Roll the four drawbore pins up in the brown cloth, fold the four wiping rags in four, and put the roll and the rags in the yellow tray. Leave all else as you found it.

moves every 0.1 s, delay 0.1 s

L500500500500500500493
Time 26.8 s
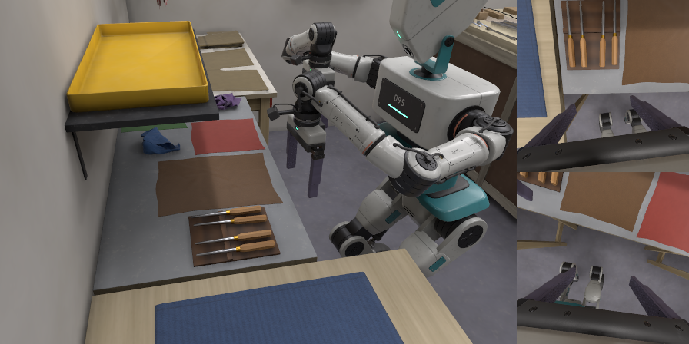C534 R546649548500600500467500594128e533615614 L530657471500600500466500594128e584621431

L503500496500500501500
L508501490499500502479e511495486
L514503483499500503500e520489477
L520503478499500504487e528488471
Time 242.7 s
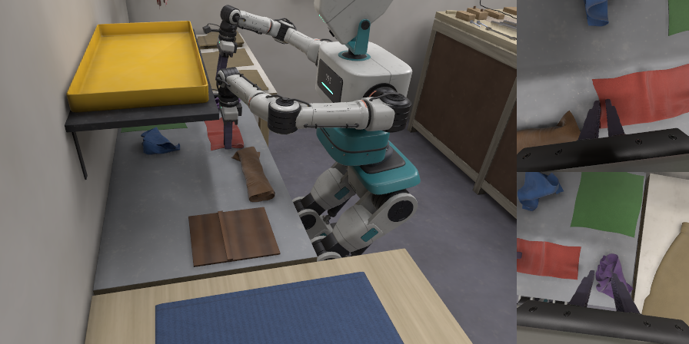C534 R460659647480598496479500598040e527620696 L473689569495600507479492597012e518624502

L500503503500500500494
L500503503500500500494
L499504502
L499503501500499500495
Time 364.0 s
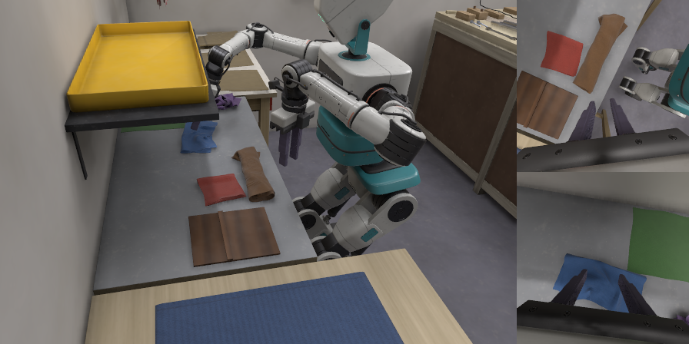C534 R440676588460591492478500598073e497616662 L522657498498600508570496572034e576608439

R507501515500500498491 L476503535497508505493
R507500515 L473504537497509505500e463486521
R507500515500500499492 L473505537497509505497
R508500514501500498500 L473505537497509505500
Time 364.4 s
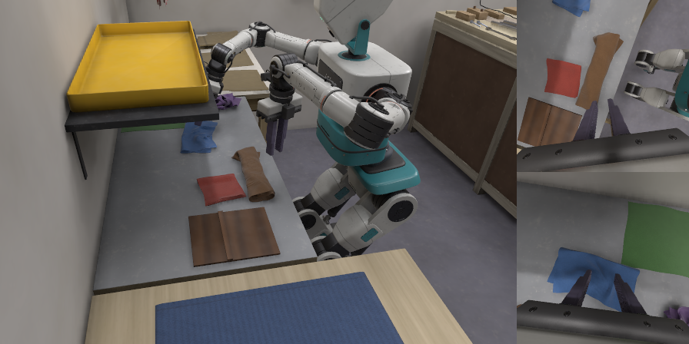C534 R443676594462592491478500598054e500616668 L513659511493600504577503564025e560602447

R508500513501500498492 L473506536498509505496
R507500513 L473506535498509505500
R507501512500500498493 L472506535497509505497e472494530
R507501512 L471508535497508505500e473495532
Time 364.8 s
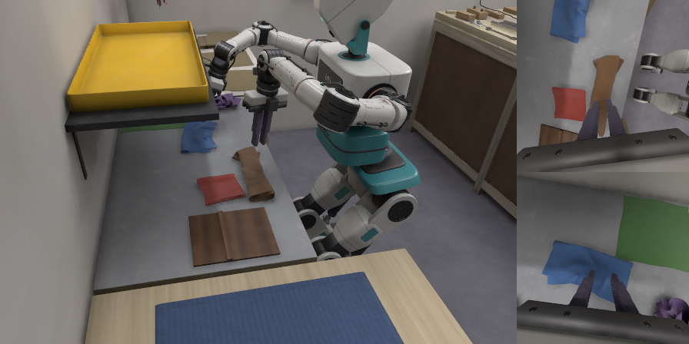C534 R446676600464593492478500598038e503616673 L501661527487599501584510553018e545600460

R507501512501500498493 L469509535498508505497e474499533
R508502512 L468510535498508505500e476502534
R508503511500501498493 L467511535498507505500e477504536
R507503511 L467512535498507505500e479506536
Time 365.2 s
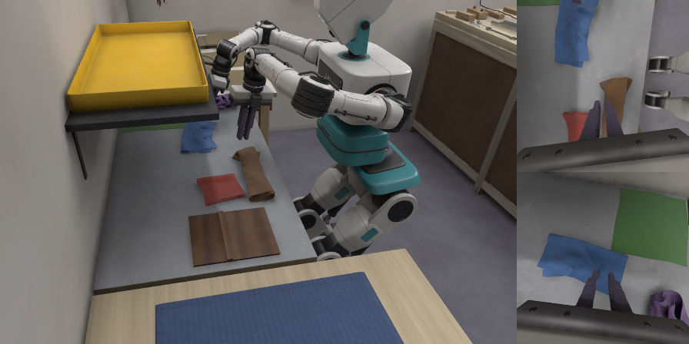C534 R449677605466594493478500598024e506617677 L488665542481598499589518541012e533599475

R507504510500500499493 L468513533498508505496e482507536
R507505509501500498500 L469514530498508505500
R506505508501500498496 L471513527498508505500
R505504507 L474513522497507505500
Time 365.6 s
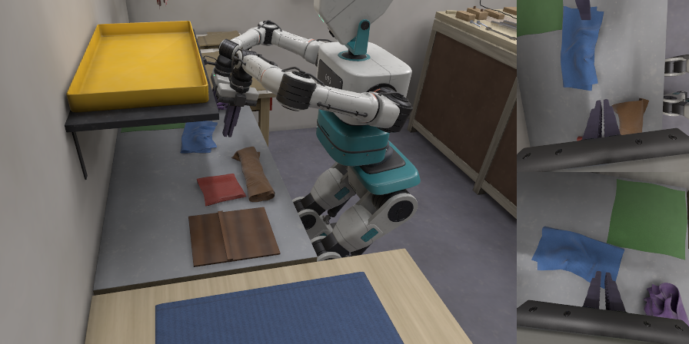C534 R453679610468595493479500598003e509618681 L472671559474597497592526528006e524602491

R504505505500500499500 L477514518498507504500
R503505504 L480514514499504503500
R503506503 L483515510500501502504
R503507502 L486515509500500501504
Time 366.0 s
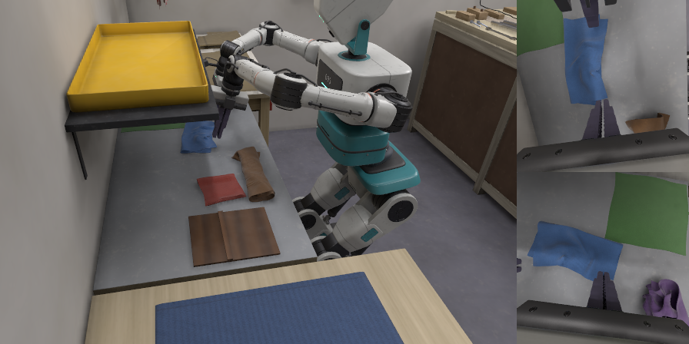C534 R454681612469595493479500598002e511619683 L464677565470595497593530520006e520607502

R502507501 L488515507500500500504
R501506501 L492512505
R500505501 L495508502
L498504500
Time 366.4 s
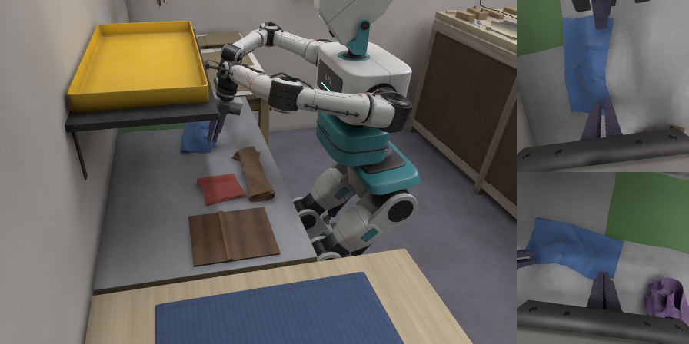C534 R455684613469595493479500598002e511620683 L459683569470595497593530520009e519611508

hold
L500500500500500501503
L500500500500500500503
L500500500500500500503
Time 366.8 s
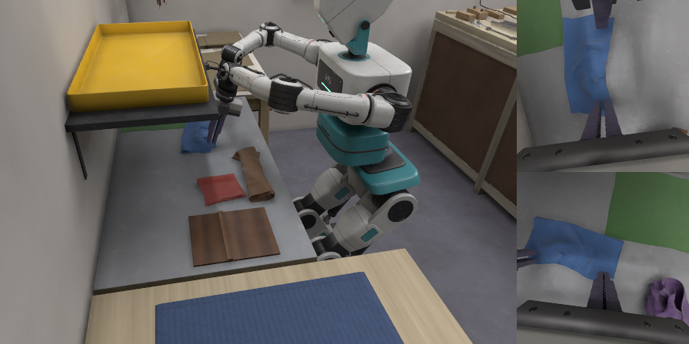C534 R455684613469595493479500598002e511620683 L458684569469595497593531520009e519612508

L500500500500500500495
hold
hold
hold
hold
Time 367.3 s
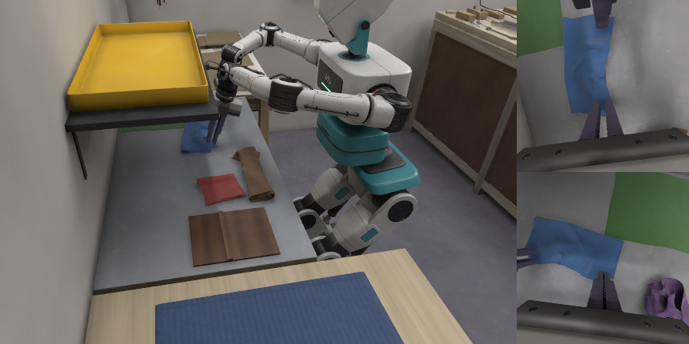C534 R455684613469595493479500598002e511620683 L458684569469595497593531520012e519612508

hold
hold
hold
R501504500 L500504500
R501508500 L500508500e500501500
